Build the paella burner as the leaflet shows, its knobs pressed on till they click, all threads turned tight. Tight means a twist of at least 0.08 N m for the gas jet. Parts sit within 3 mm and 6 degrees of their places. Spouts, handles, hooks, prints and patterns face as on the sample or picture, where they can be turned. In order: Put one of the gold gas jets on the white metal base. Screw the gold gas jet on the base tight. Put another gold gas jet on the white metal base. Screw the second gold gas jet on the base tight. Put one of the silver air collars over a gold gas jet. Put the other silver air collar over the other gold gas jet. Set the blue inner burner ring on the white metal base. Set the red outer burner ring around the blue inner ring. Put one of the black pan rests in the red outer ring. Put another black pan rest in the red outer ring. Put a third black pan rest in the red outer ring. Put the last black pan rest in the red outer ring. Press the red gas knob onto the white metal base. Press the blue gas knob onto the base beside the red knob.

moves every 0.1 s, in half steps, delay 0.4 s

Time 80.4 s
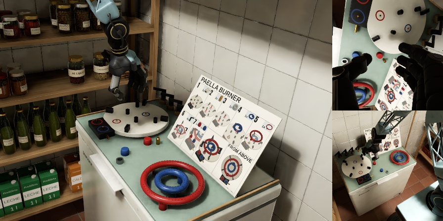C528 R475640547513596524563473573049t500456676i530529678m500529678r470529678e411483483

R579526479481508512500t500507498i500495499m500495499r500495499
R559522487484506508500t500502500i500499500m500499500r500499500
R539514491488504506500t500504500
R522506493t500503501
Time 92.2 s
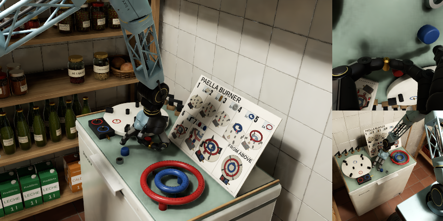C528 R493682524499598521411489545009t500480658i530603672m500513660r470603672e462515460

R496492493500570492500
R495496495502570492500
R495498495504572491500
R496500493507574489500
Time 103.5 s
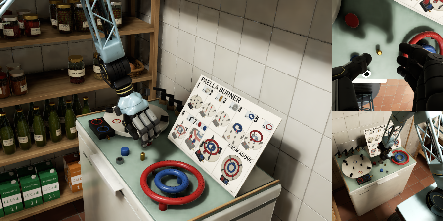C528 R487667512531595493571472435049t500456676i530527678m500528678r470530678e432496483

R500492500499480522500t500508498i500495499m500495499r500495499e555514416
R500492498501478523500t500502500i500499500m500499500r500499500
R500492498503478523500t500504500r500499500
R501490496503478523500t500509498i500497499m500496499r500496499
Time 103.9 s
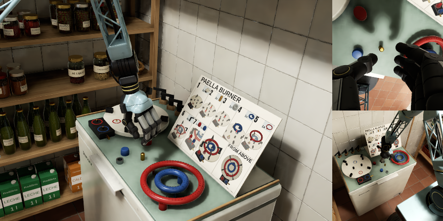C528 R487666512521598496581481444034t500468676i530525678m500525678r470526678e441496469

R500492498504480519500t500501500i500501500m500501500r500501500
R500496500503486513500t500500501r500501500
Rt500498501
R500500500501498502500
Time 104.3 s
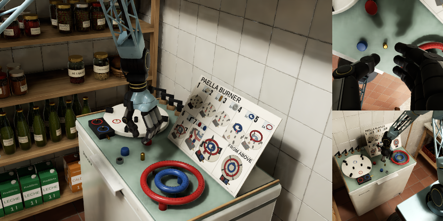C528 R487664511506600498590494457026t500473676i530523678m500523678r470524678e452500453

hold
hold
R500500500
hold
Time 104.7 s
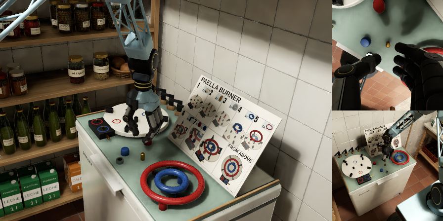C528 R486663512500600500593500463027t500473676i530524678m500524678r470524678e455503446

Re512512482
Re522520466
Re528526457
Re526526459
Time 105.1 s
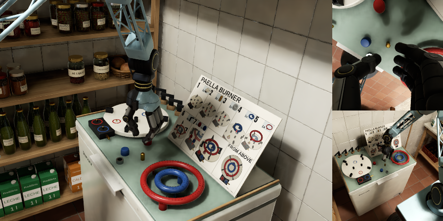C528 R486663512500600500593500463027t500473676i530524678m500524678r470524678e455503446

Re526530459
Re527532457
Re527534457
Re527536457
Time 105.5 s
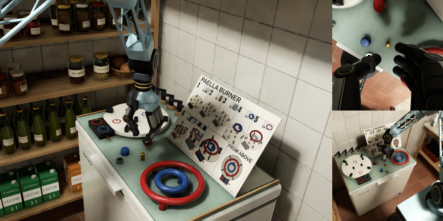C528 R487663512500600500593500463027t500473676i530524678m500524678r470524678e460507439

Re527540457
Re527542455
R500502498500496500500e525542465
R500504500500486500500e518528477
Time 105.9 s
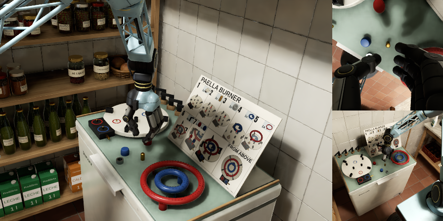C528 R487663512500600500593500463027t500473676i530524678m500524678r470524678e465513430

R500508502500472500500
R498510501500452500500
R500516498500434500500e523548472
R500518498500420500500e526556467
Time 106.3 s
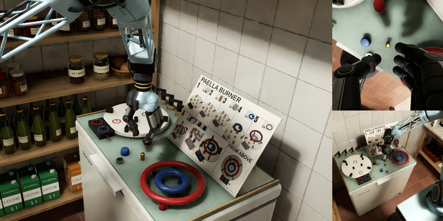C528 R487663511500600500594500466027t500473676i530524678m500524678r470524678e470520423

R502520500500412500500
R500520502498408500500
R500522502498408500500
R500520500500408500500
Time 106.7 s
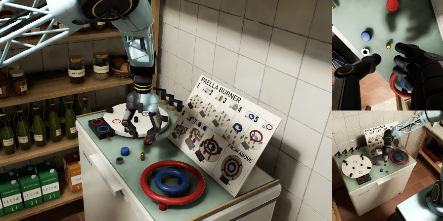C528 R487666511500600500600500508027t500473676i530524678m500524678r470524678e474528418

R502520500500408502500
R500520500500408502500
R500520500500412500500
R500518500500422500500
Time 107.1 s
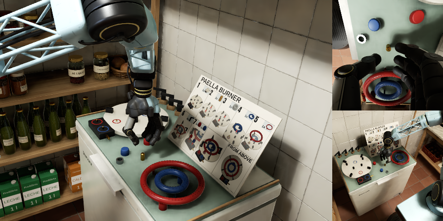C528 R487670512500600500570500571027t500473676i530524678m500524678r470524678e477537415

R498514500500438500500e511538486
R500508502500462500500e514554475
R498506500500482500500e515574460
R498504500499490498500e517598453
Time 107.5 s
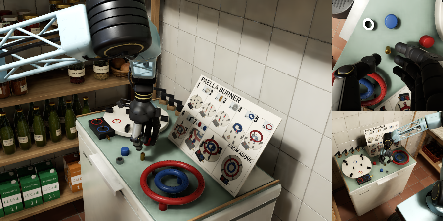C528 R487674512500600500525500597027t500473676i530524678m500524678r470524678e480544413

R498502500e515608454
R500500500500498498500e508574467
R500500498500500498500e502530484
hold
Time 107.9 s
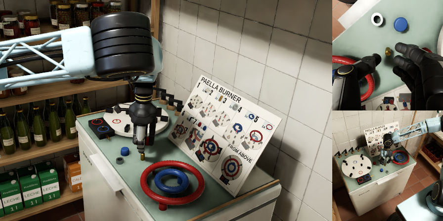C528 R487675512500600500506500600027t500473676i530524678m500524678r470524678e483558406

hold
hold
hold
hold
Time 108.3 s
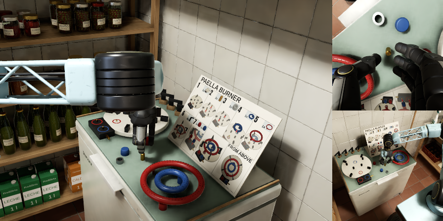C528 R487675511501600500505500600027t500473676i530524678m500524678r470524678e484567402

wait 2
R500490500500502500500
R500478502500504500500
R500460500500508500500
R500444500500512502500
R500428500500516502500e490460489
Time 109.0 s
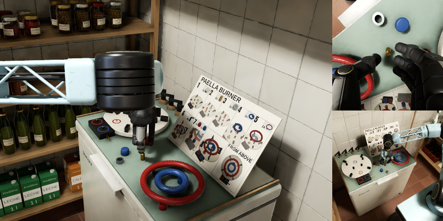C528 R487675511501600500505500600027t500473676i530524678m500524678r470524678e484567402

R500420500500520502500e488458489
R498422500500518500500e488458491
R498432500500516500500
R500450502500512502500
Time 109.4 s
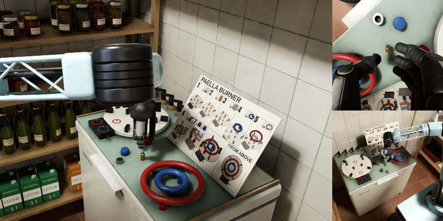C528 R487666512500600500511500599027t500473676i530524678m500524678r470524678e482561401

R500470500500508502500
R502486500
hold
R500500500
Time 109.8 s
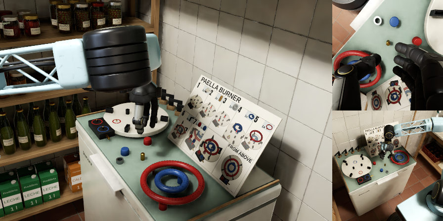C528 R486652512501600500523500597027t500473676i530524678m500524678r470524678e480553399

hold
hold
hold
hold
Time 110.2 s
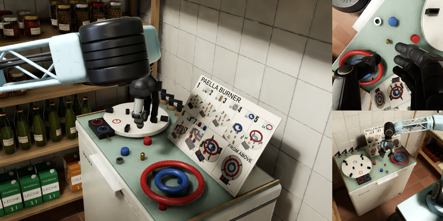C528 R486649512500600500525500597027t500473676i530524678m500524678r470524678e480552399

R502502500500500498500
R503504503501498494500
R505506505502498492500e496484507
R507508506502498492500e495478511
R509508506502496490500e495476513
R511508507503496488500e495476513
R510510509503494486500e494472515
